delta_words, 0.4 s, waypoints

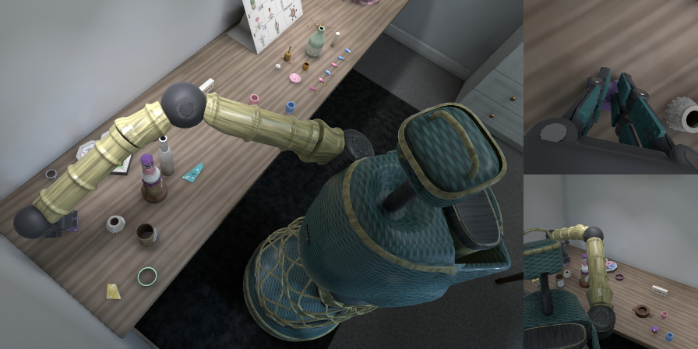R -433 1117 383, -2 93 38, 100 -1 7, 13. Base. Camera 1154, 15 87 47, 99 -17 0

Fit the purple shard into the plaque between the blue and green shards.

R left 1 up 43 away 13 ccw 5 close 6 B500500500
